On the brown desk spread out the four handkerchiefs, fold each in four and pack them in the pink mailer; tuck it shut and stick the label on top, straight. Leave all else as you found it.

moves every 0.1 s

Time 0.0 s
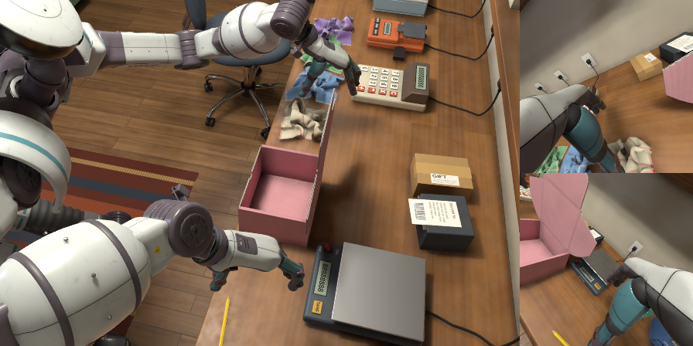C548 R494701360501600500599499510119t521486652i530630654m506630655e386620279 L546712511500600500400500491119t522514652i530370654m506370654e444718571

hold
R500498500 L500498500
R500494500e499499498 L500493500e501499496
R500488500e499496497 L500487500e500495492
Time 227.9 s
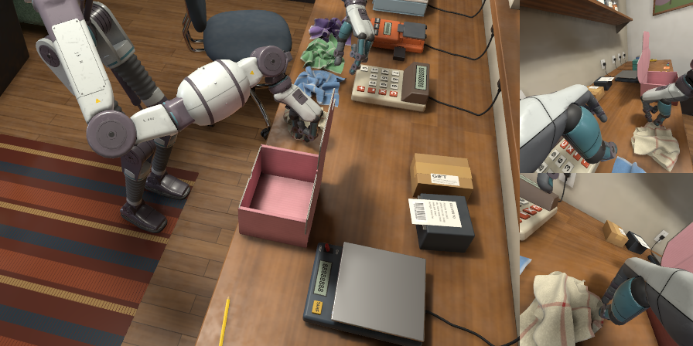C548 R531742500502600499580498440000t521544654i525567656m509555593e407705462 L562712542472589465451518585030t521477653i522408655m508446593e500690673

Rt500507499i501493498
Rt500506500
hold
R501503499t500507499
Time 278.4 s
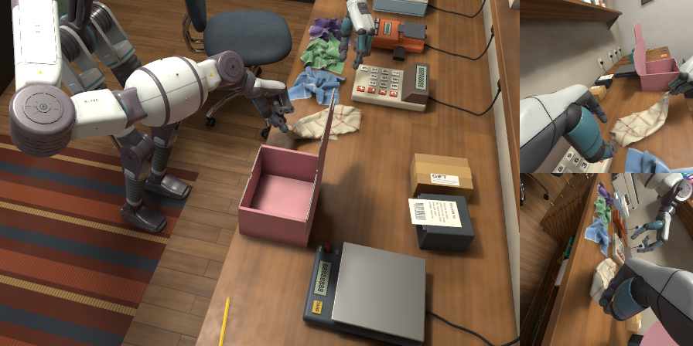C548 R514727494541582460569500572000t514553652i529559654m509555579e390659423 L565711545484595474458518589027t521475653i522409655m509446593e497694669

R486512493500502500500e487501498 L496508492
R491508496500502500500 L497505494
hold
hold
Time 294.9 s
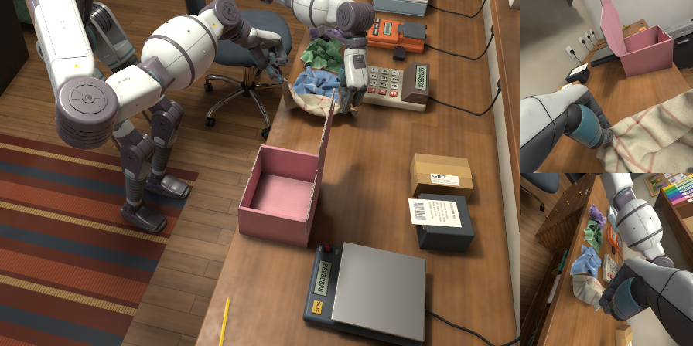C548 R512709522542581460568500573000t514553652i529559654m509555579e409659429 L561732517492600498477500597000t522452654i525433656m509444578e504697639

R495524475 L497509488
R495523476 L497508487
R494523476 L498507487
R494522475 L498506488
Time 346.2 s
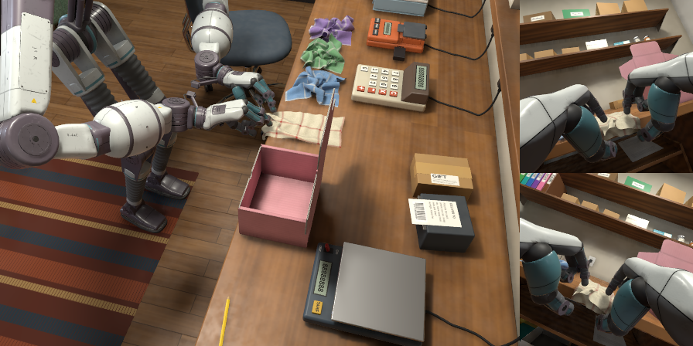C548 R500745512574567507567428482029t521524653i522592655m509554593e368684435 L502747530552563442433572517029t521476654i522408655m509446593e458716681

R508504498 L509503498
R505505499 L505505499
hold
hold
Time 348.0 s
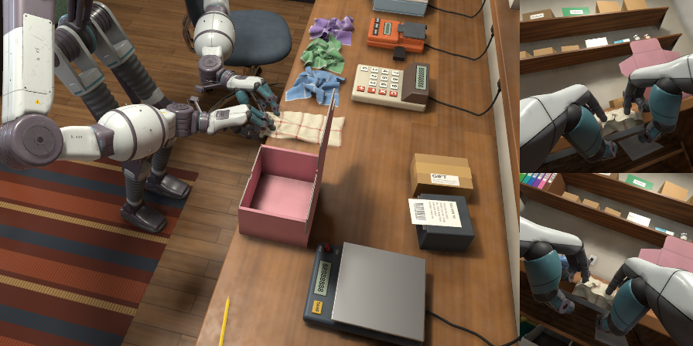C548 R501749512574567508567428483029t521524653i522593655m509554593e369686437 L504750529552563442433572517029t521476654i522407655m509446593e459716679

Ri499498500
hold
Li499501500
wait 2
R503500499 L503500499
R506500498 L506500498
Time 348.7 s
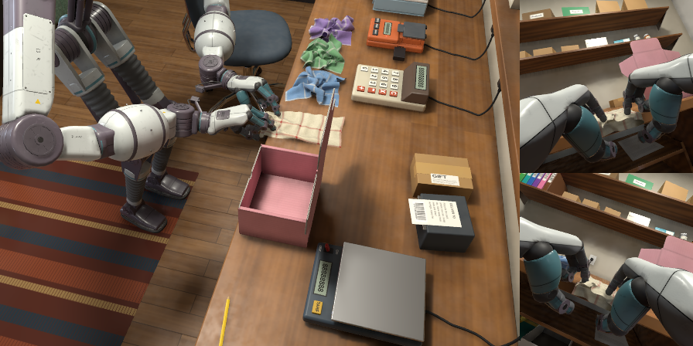C548 R502749512574567507567428483029t521524653i522592655m509554593e370686437 L505750529552563442433572517029t521477654i522407655m509446593e459716679

R508501498 L508501498
R509501498 L508501498
R508501498 L508501498i500502499
R508501498 L508501498
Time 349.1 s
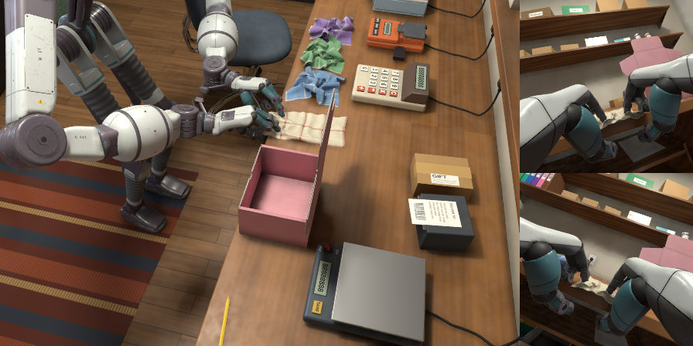C548 R506749511574567508567428483029t521524653i522592655m509554593e371687437 L508751528552563442433572517029t521477654i522408654m509446593e460716678

R506501499i500499499 L506501498
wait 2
Ri500499500
Rt500501500i500500501 Lt500498500i499500501
R500500500t500504500i500497500 L501500500t500494500i500503501
R501498500t500505500i500496500 L501499500
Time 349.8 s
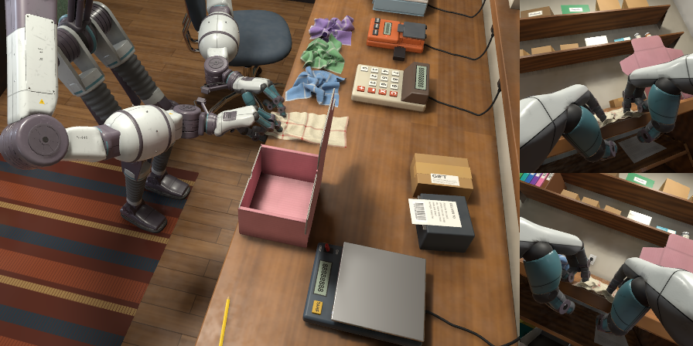C548 R507749511574567508567428483028t521525653i522592655m509554593e372687437 L509750528552563442433572517027t521474654i522407655m509446593e461716678

R501497499i500495500 L501498500t500494500i501506500
R501497499t500504500i500496500 L501498500t500495500i501507500
R500498500t500503500i500496500 L500497500t500495500i501507500
R500498500t500503500i501495500 L500497500t500495500i501507500
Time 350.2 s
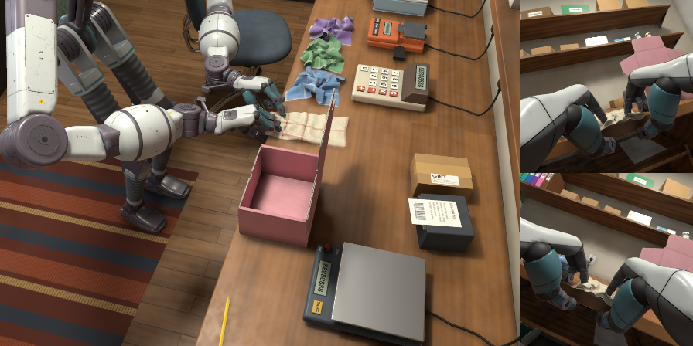C548 R507748510574567508567428483020t521530653i522587655m509554593e372687437 L509749528552563442433572518018t521467654i522413655m509446593e461716678

R500497500t500503500 L500498500t500495500i501508500
R500497500t500504500i501495500 L500498500t500495500i501508500
R500496500t500504500i500496500 L499497500t500495499i501509499
R499495500t500504500i500496500 L499496500t500495500i501509499
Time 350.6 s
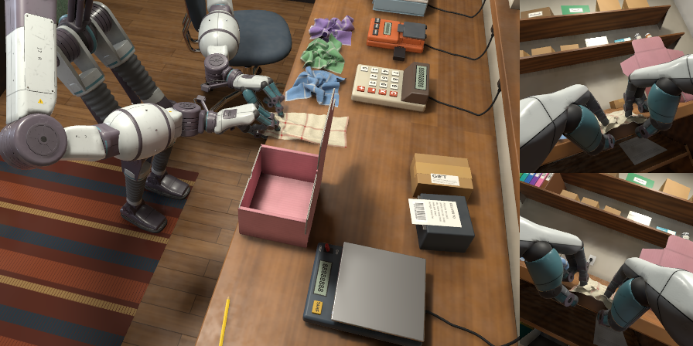C548 R507747510574567508567428483013t522534653i523582655m509554593e372686437 L509748528552563442433572517008t522461653i523420656m509446593e461715678

R499493501t500504500i500496500 L499494500t500496500i501508499
R499492501t500504500i501496500 L499492501t500496500i501506500
R499492500t500504500i501496500e501495496 L499491501t500495500i501505500
R499492500t500504500i501496500e501494496 L499492500i500505500
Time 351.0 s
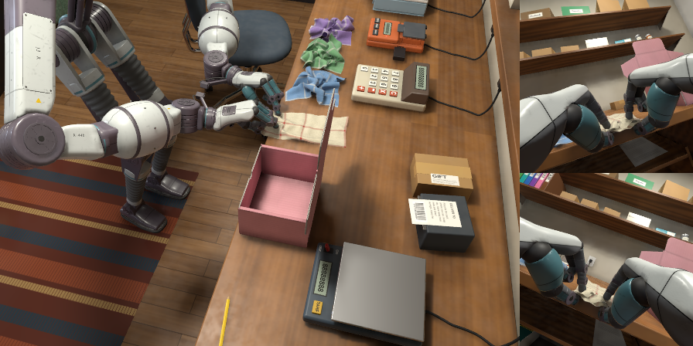C548 R506743511574567508567428483006t522539653i524577655m509554593e371685436 L508745528552563442433572518000t522456653i525429655m509446593e461715679

R500493500t500504500i500496500 L500493499t499495500i500506500
R501494499t500499500i500496500 L502493499t499501500i500506500
R502496499i500496500 L502495500i501507499
R503497499i500496500 L503497499t500495499i500504499
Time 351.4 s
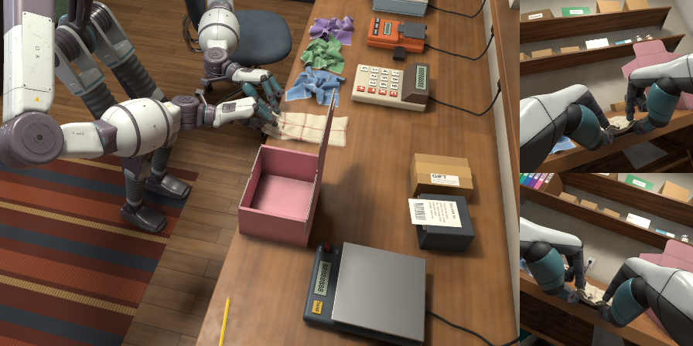C548 R506741510574567508567428483003t522540653i524572655m509554593e372684435 L509742528552563442433572517000t521456654i525435655m509446593e462715679

R502499500i501495500 L502499499t501490497i501506498m500500497
Ri501495500 Lt501488497i501506498m500501496
R501500500i501495500 Lm500500496
Ri500495500 Lm500500496
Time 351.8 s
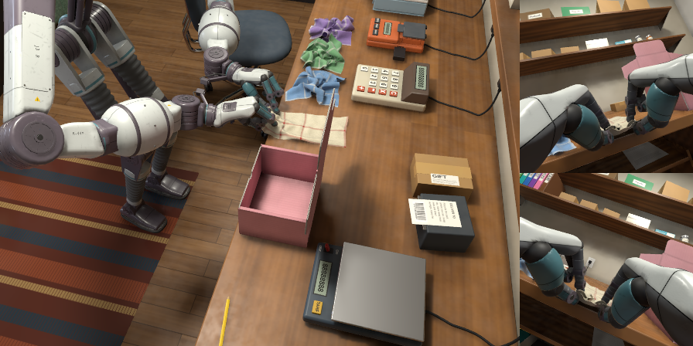C548 R507740510574567508567428483001t522539653i525566655m509554593e372684435 L509742528552563442432571518000t521456654i525436655m509446589e462714679

Ri501495499
Rt500507499i501495499
Rt500510498i501495498m500500497
hold
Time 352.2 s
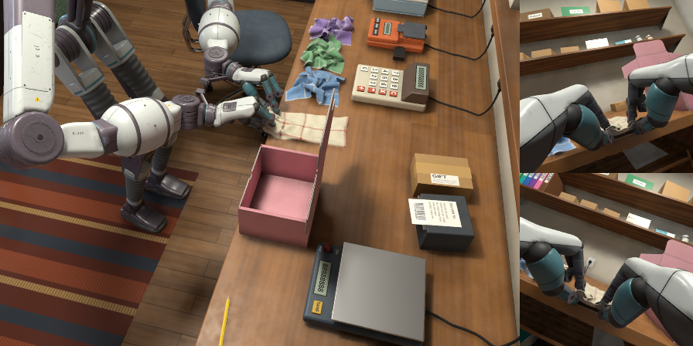C548 R507740511573567508568428483000t522540653i526560654m509554592e372684435 L509742528552563442432571518000t521456654i525436655m509446586e462714679

Rm500500496
Rm500500497
R501499499 L501499500
R500496500 L500496500
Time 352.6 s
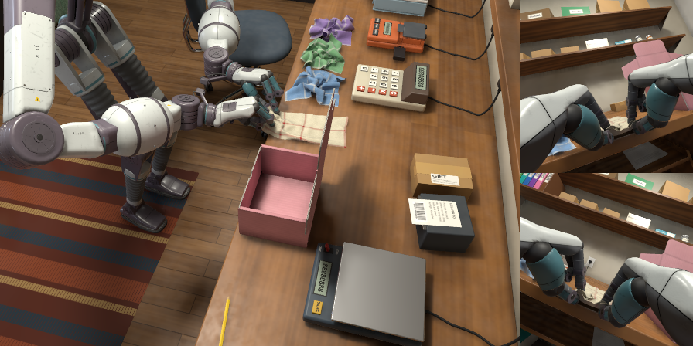C548 R507740511573568508568428482000t522541653i526560654m509554588e372683435 L509742528552563442432571518000t521456654i525436655m509446586e462714679

R499494500m500500499 L499494500
R499493500 L498495500
R498496501t501507498i501495498m500500499 L498497501t501489497i501507498
R499498501t501508498m500500497 Lt501488497i501508498m500499497
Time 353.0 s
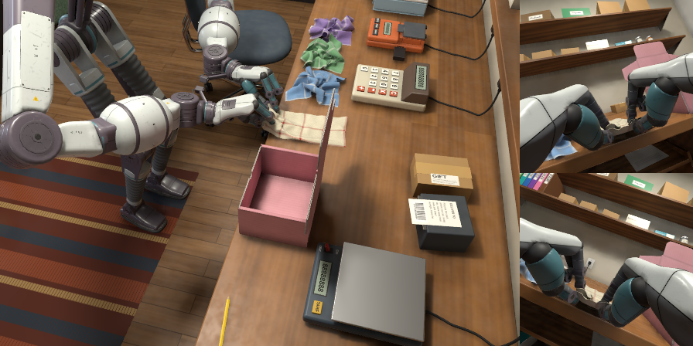C548 R506738511574567508567428483000t521542653i526561654m509554587e371683434 L508740528552563442433572518000t521455654i525436655m509446586e462714679

Rm500500496 Lm500500496
Rm500500496 Lm500500496
Rm500500496 Lt502487497i502509497m500500496
hold
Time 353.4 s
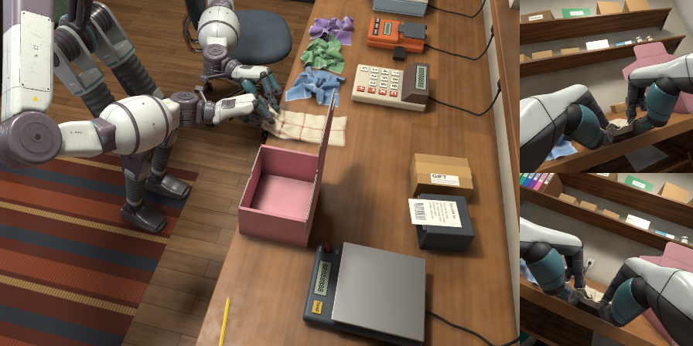C548 R506738511574567508567428483000t521542653i526562654m509554582e371683434 L508740528552563442433572518000t521455654i525436655m509446581e462714680

Rm500501498 Lm500499498
Rm500501498 Lt501486497i501510497
Lt501486496m500499499
R501498500m500501499 L500498500500501500500
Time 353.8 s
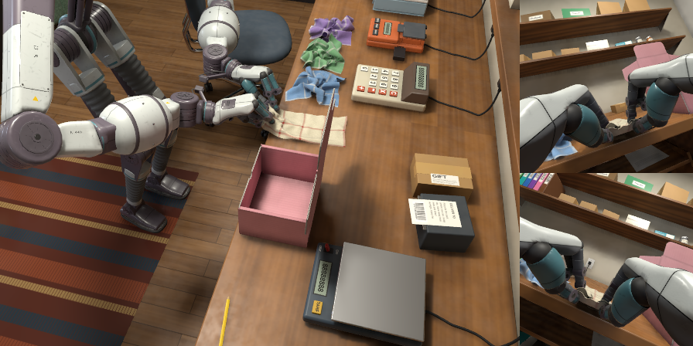C548 R506738511574567508567428483000t521542653i526562654m509555579e371683434 L508740528552563442433572518000t520453655i525435655m509444579e462714680

R502496499500500501500 L502496500500501501500
R504492499500501502500 L505492499499502503500
R507488499500501503500 L508487499497504504500
R511483498501501505500e512489493 L512483499496505506500e519485509
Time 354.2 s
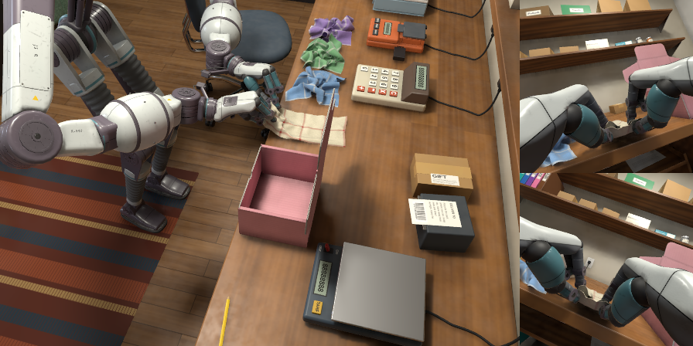C548 R508735510572569507569430482000t521542653i526562654m509556578e372681433 L510737527548564440431570519000t520453654i525435655m509444579e465712681

R515480497501501506500e516485492 L516480499496506507500
R517479497501501507500t501508498i501493498e518485492 L519479499495507508500t502486496i502512496
R518480497501501508500t501507498i501494498 L519481499495507509500t502487496i502511496
R519480497501501508500 L520481498495506510500t502486496i502513496
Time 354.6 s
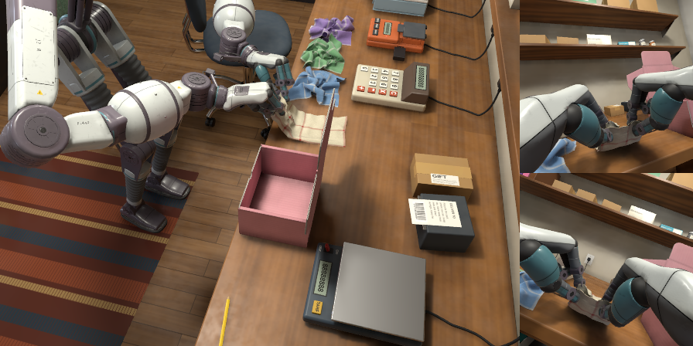C548 R514727509565576507575437480000t521542653i526561654m509556578e379676430 L516729526534564432425563521000t520453654i525435655m509444579e474704685

R521480497501501508500t501508498 L521481498495506510500
R522483497501501509500 L523484498495506510500i502513496
R524485497501501510500t501509498i501493498e531479495 L524486499496505511500t502487496
R525486496501501512500t501510497i501491497 L525487498497504513500t502485495i502514495
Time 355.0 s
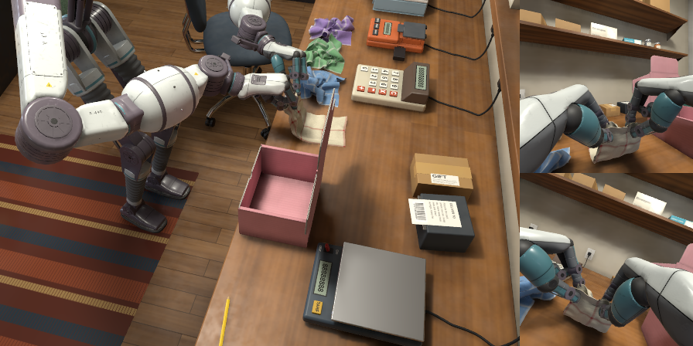C548 R523720508555583508582448478000t521543653i526562654m509556578e390669428 L525722525519564425418552523000t521453655i526435655m509444579e483696687

R527487496501501512500t501512496i501489496 L526488498498503513500t502483495i502515495
R523491497501500511500t502516495i502486494 L523491497499503512500t502480494i502516494e529473499
R517494498501500509500t502518495i503485494 L517495497500502509500t502479493i503518493e532468499
R512497498500501507500t502519494i503484493 L512497498500502507500t503478493i504521492e534463497
